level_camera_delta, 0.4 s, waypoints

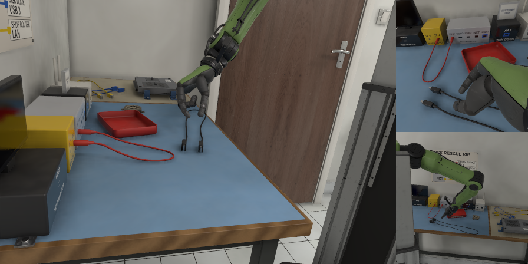R 9 201 733, 18 80 -58, -98 18 -5, 8, tips 15 30 124, 15 63 126, 7 44 74, -10 40 66. Base. Camera 268, 3 33 95, 100 -10 0

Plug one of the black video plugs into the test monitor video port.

R504500493501501501499t500500500i500499499m500500500r500500500 B500500501
